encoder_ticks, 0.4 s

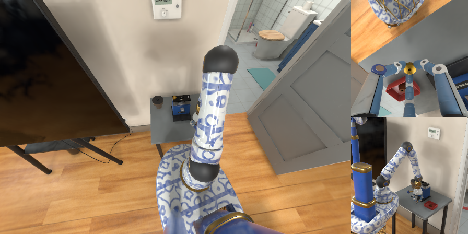R joints 26 34 -5 130 10 16 -56, 358 -169 730, 0 0 -100, 96 28 0, 21, tips 0 -17 146, 16 9 146, -17 10 146. Torso joints 464. Base. Camera 7 127 1476, 53 -19 -83, -34 -94 0
2339,2437,1995,3528,2165,2229,1414,21,0,-17,146,16,9,146,-17,10,146,464,0,0,2048

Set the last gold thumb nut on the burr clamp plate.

2395,2318,2097,3431,2019,2447,1084,6,0,-7,142,4,2,140,-6,3,140,464,0,0,2048
